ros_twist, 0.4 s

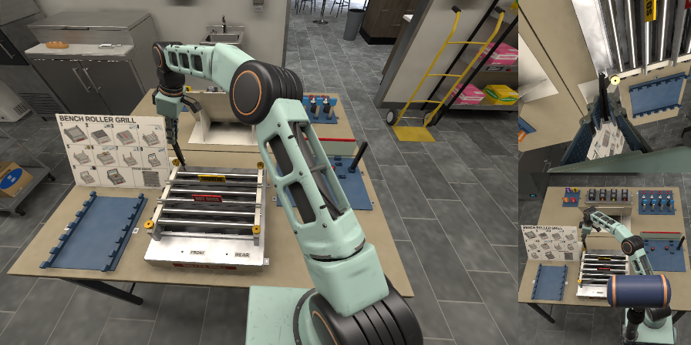R 551 476 237, 0 29 -96, -100 1 0, 15. Base. Head 3 50. Camera -3 139 717, 64 3 -76, 5 -100 0

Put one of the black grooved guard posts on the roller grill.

twist: {linear: {x: -0.005, y: 0.004, z: -0.001}, angular: {x: 0.00, y: 0.00, z: 0.00}}
gripper: {position: 0.008}
cmd_vel: {linear: {x: 0.000, y: 0.000}, angular: {z: 0.000}}
head: {pan: 0.00, tilt: 0.00}
